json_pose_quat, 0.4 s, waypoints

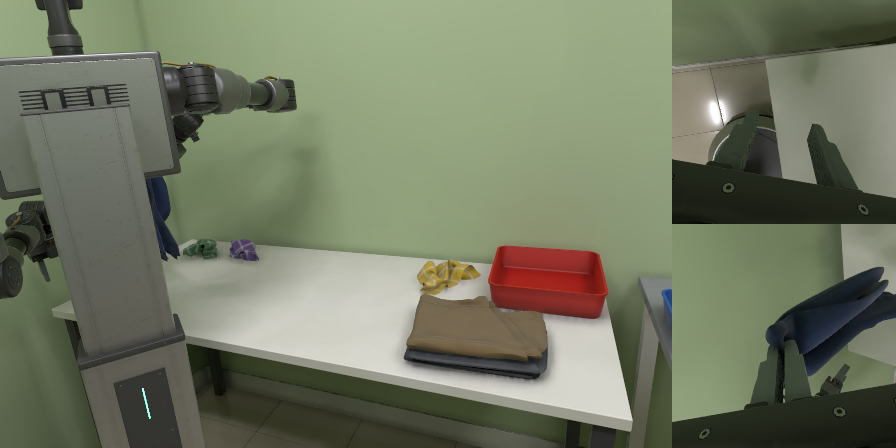R 489 -161 427, 62 54 -58, -44 -37 -82, 4. L 427 179 132, 21 0 -98, 34 -94 7, 50. Base. Camera -1157 -40 636, 87 -40 -30, -44 -89 -8
{"right": {"position": [0.489, -0.161, 0.427], "rotation": [0.420, -0.807, 0.369, -0.190], "gripper": 0.004}, "left": {"position": [0.427, 0.179, 0.132], "rotation": [0.020, 0.979, 0.174, 0.102], "gripper": 0.050}, "base": [0.000, 0.000, 0.000]}

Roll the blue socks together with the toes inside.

{"right": {"position": [0.488, -0.159, 0.428], "rotation": [0.419, -0.807, 0.368, -0.191], "gripper": 0.002}, "left": {"position": [0.426, 0.181, 0.132], "rotation": [0.021, 0.979, 0.174, 0.103]}, "base": [-0.024, -0.002, 0.150]}
